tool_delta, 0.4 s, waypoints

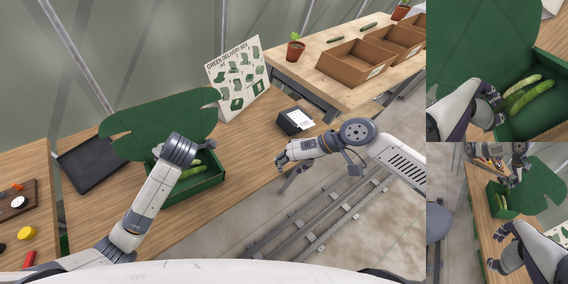R 258 538 298, 1 100 -2, -98 1 19, 44, tips 15 17 124, 24 76 125, 7 77 125, -10 40 66, -22 39 60. L -145 555 318, -16 98 -14, 44 -6 -90, 15, tips 14 -25 124, 23 -56 125, 6 -55 126, -10 -43 56, -22 -42 51. Base. Head 0 53. Camera 1492, 0 79 61, 100 0 0

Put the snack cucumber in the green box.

R500500500500500500499t500500500i500501500r500500500l500500499 L546506527496500500485t499489498i500504500m500507497r500500500l501501501 B500500500
